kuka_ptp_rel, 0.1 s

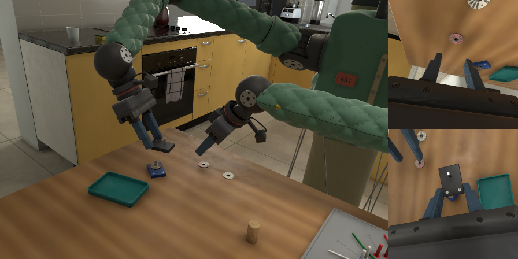R joints -52 129 37 92 146 -65 90, 799 -378 99, -11 49 -87, 97 23 1, 40. L joints 86 12 -87 100 85 -60 2, 683 -292 60, 4 -54 -84, 100 7 0, 44. Torso joints 502. Camera 1317 59 455, -77 -47 -43, -55 84 6

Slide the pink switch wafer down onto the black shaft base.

R: PTP_REL {A1 -0.19, A2 0.09, A3 0.15, A4 -0.41, A5 0.28, A6 -0.55, A7 -0.38}
R: GRIP(30.2)
L: PTP_REL {A1 -0.09, A2 0.00, A3 -0.06, A4 -0.04, A5 -0.09, A6 0.06, A7 -0.03}
